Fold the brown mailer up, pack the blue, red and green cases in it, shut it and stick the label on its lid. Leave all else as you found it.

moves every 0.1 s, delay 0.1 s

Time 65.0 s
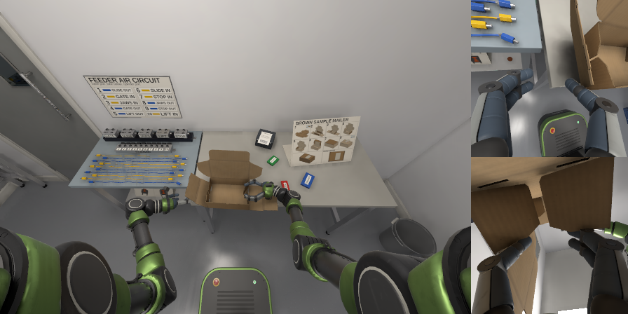C552 R516715359401510499499487401057t500463645i512535646m488538647e560655274 L428716349534573559594474478050t500534646i512467647m488467646e441660251 E500552

L515494503481495476500
L520491504482495478500
L528486506487495487500
L535481508493496496500
L541480509498497504500
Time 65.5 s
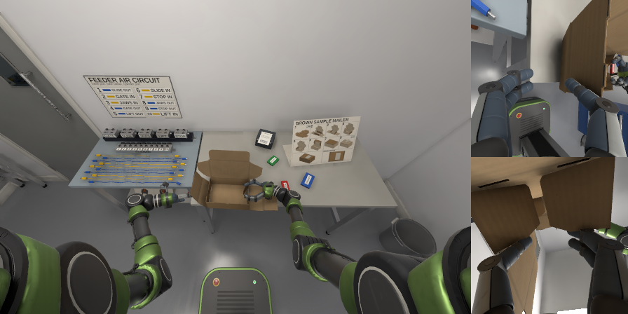C552 R516715359401510499499487401056t500463645i512535646m488538647e560655274 L436714350553573543582443495050t500534646i512467647m488467646e437659257 E500552

L544482511501498509500
L546486512504497510500
L546491514507496510500
L545501516509495510500
L542510518511495511500t500503500
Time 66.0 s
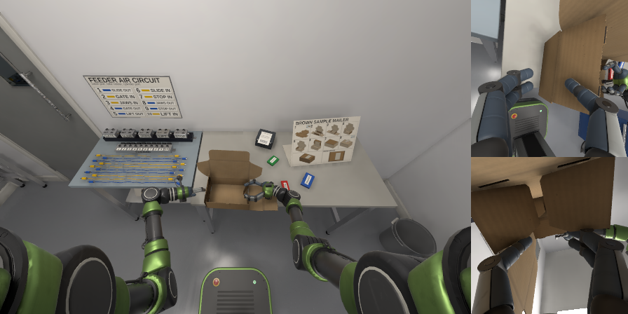C552 R515715359401510499500487401056t500463645i512535646m488538647e560655274 L453707354544577546587452499048t500532645i512467647m488467646e443660249 E500552

L535522520513495513500
L526530522516495516500t500504500
L515536520517495519500
L505537517516495522500t500503501
L497531513513495525500
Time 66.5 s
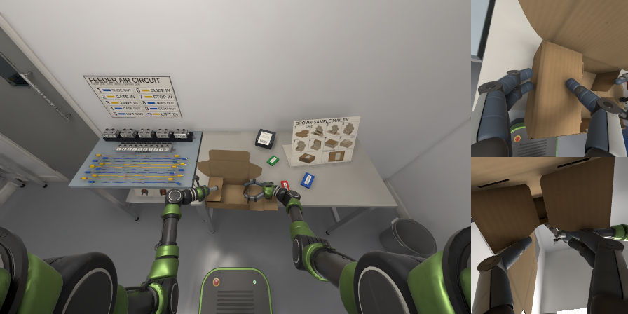C552 R515715359401510499500487401056t500463645i512535646m488538647e560655274 L465715363525574563595470498052t500535645i512467647m488467646e445660245 E500552

L491522510509495527500t500500501
L485515510506491527500t500498500
L481510510503487525500t500497500
L485505508502488517500t500496500
L491501506t500495500
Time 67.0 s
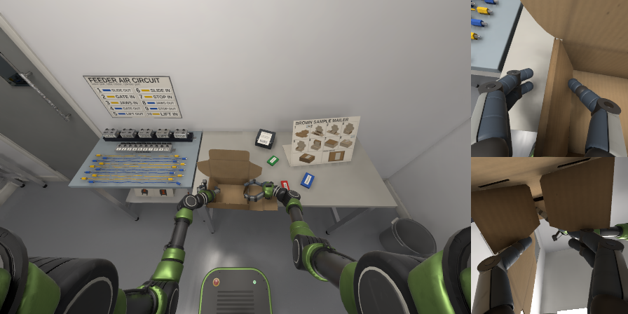C552 R515715359401510499500487401056t500463645i512535646m488538647e560655274 L460725368489568572599508508054t500538646i512467647m488467646e445660244 E500552

hold
Lt500495499
hold
Lt500495499
L499500500
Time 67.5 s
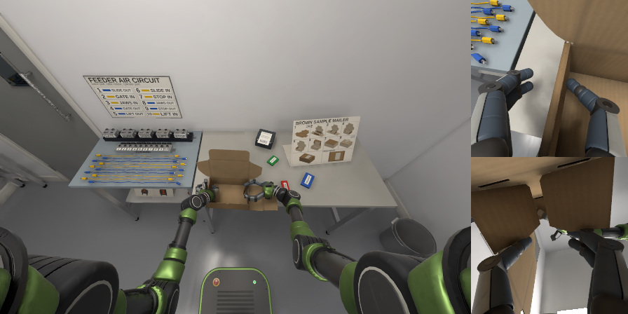C552 R515715359401510499500487401056t500463645i512535646m488538647e560655274 L459725369482567572598513512051t500535646i512467647m488467646e445660244 E500552

R498511493
L499501501500501500500t500499500i500505500m500505500
R498509493 L500504506500503500500t500500501
R498507493 L501506510500505500500t500501500i500506500m500505500
R498505494 Li500506500m500505500
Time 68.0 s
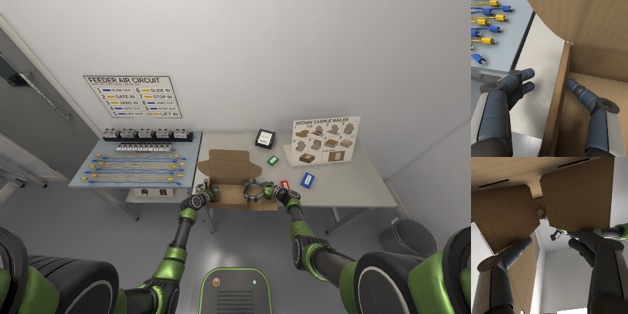C552 R515715359401510499500487401056t500463645i512535646m488538647e560655274 L459725369483567573598513511048t500535646i512470647m488470647e445660245 E500552

R498504494 L500504505i500506500m500505500
R498502494 Li500506500m500505500
R498501494 Li500506500m500505500
R498501495 Lt500499500i500506500m500505500
Lt500499500i500506500m500505500
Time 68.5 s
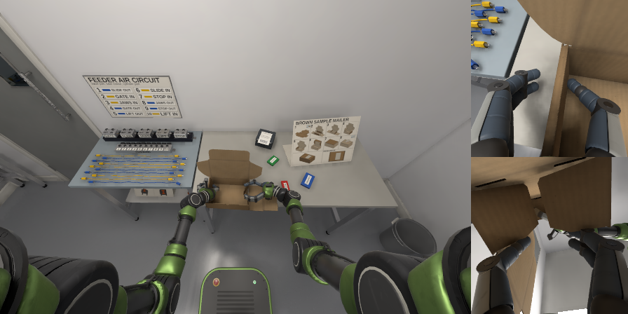C552 R515714357401511499500486401059t500461645i512536646m488538647e559656271 L459726371485567573599513508041t500537645i512479647m488477647e445660247 E500552

Lt500499500i500506500m500505500
Lt500499500i500506500m500505500
Lt500499500i500506500m500505500
Lt500499500i500506500m500505500
Lt500499500i500506499m500505500
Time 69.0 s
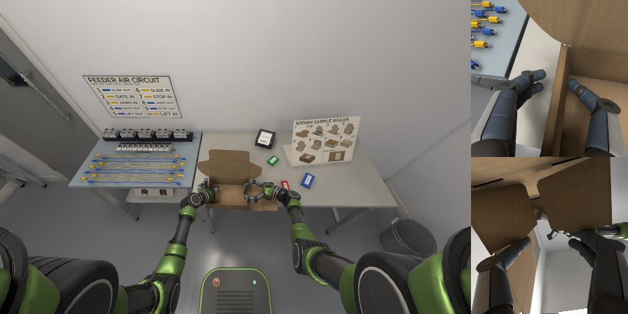C552 R515714357401510499500486401060t500461645i512537646m488538647e559656271 L459726371486567573599513508034t500537645i512487647m488484647e445660247 E500552

Lt500499500i500506499m500505500
Li500506500m500505500
Li500504500m500505500
Lm500505500
Lm500505500
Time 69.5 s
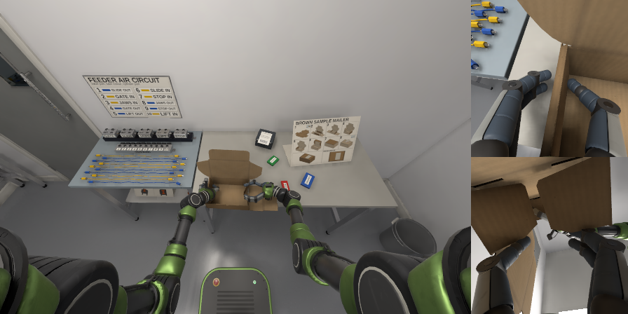C552 R515714357401510499500486401060t500461645i512537646m488538647e559656271 L459726371486567573599513508026t500537645i512495647m488492647e445660247 E500552

Lt500495499i500503498m500502498
Lt500487498i500509496m500507496
Lt500479495i500514493m500511494
Lt500478493i500514492m500513493
Lt500481494i500514493m500511495
